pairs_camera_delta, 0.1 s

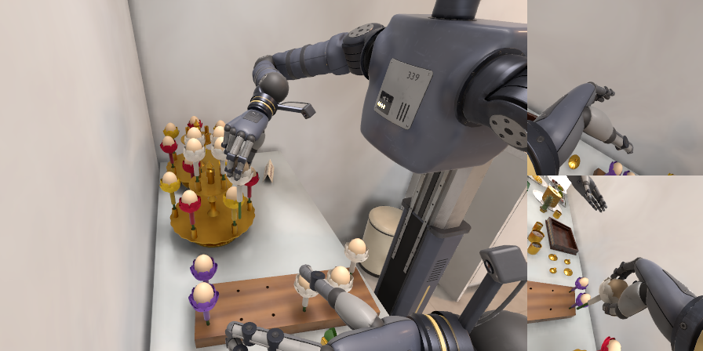R -52 -11 649, -32 92 22, -26 13 -96, 49, tips 15 15 125, 24 80 126, 6 78 125, -10 42 59, -22 40 54. L 15 135 319, -75 -24 62, 67 -29 69, 96, tips 15 12 123, 21 -106 124, 4 -106 125, -13 -107 122, -28 -104 102. Base. Camera 691, 3 -85 -53

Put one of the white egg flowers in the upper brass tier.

R: position x=-23 y=-49 z=+1 rotation rx=-0.2 ry=+4.7 rz=+2.9 grip=-15 thumb thumb_x=+0 thumb_y=+5 thumb_z=+0 index index_x=+0 index_y=-2 index_z=+0 middle middle_x=+0 middle_y=-2 middle_z=-1 ring ring_x=+0 ring_y=+0 ring_z=+1 little little_x=+0 little_y=+0 little_z=+1 | L: position x=+0 y=+0 z=+0 | base forward=+0 left=+0 turn_left=+0.0
